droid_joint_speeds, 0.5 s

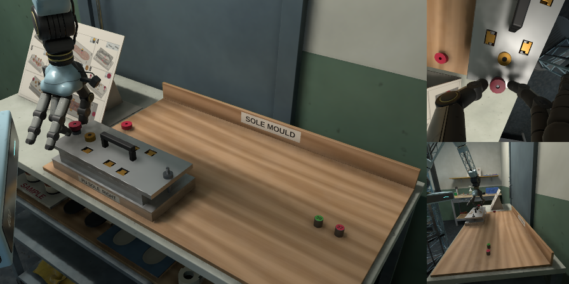R joints -37 34 31 128 -40 27 -127, 284 447 119, 0 0 -100, -69 -73 0, 40, tips 0 -33 176, 30 124 157, 0 31 178, -30 125 157. Torso joints 599. Base. Camera 314 -640 729, 26 79 -55, 95 -32 0

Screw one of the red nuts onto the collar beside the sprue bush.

[-0.03, -0.01, -0.03, 0.00, 0.04, -0.01, 0.12, 0.83, 0.000, 0.014, 0.000, 0.000, 0.000, 0.000, 0.000, -0.018, 0.000, 0.000, 0.000, 0.000, 0.000, 0.000, 0.000, 0.000]
